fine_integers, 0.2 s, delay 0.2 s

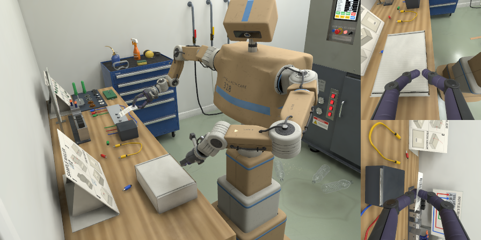R 376 -619 190, 94 14 -30, 31 -4 95, 0, tips 0 -11 147, 0 1 144. L 410 53 167, 3 -68 -73, -100 4 -9, 3, tips 0 10 146, 0 -9 147. Base. Camera 884 895 865, -42 -78 -45, -86 51 -7
37629,-61861,18992,14174,15119,11951,0,0,-1061,14744,0,97,14380,41041,5321,16694,17343,-18686,7732,296,0,1013,14607,0,-943,14663,0,0,0

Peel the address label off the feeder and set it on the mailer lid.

37761,-62036,18799,14191,15118,11969,0,0,-261,14444,0,-603,14080,41091,5245,16684,17346,-18690,7728,298,0,1077,14609,0,-930,14666,-1593,3776,-885
